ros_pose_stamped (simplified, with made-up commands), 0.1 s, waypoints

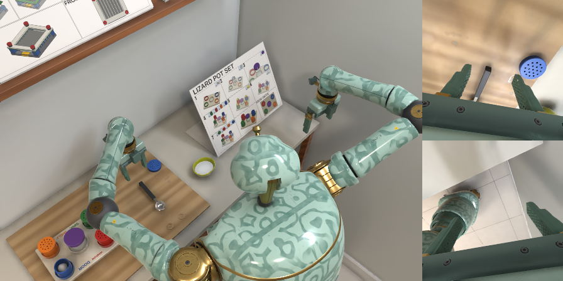R 305 -458 185, -1 0 -100, 0 -100 0, 110. L 579 163 74, -14 -3 -99, 22 -97 0, 70. Base. Camera -231 405 1199, 52 -37 -77, -58 -81 0
right_pose: {position: {x: 0.3049, y: -0.4578, z: 0.1847}, orientation: {x: -1.000, y: 0.000, z: 0.004, w: 0.002}}
right_gripper: {position: 0.1100}
left_pose: {position: {x: 0.5790, y: 0.1629, z: 0.0737}, orientation: {x: 0.991, y: 0.113, z: -0.070, w: 0.006}}
left_gripper: {position: 0.0705}
base: {forward: 0.0000, left: 0.0000, turn_left: 0.000}

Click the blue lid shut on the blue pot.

right_pose: {position: {x: 0.3048, y: -0.4574, z: 0.1856}, orientation: {x: -1.000, y: 0.000, z: 0.000, w: 0.000}}
left_pose: {position: {x: 0.5956, y: 0.0957, z: 0.0627}, orientation: {x: 0.991, y: 0.109, z: -0.083, w: 0.008}}
left_gripper: {position: 0.0728}
base: {forward: -0.0004, left: 0.0000, turn_left: 0.000}
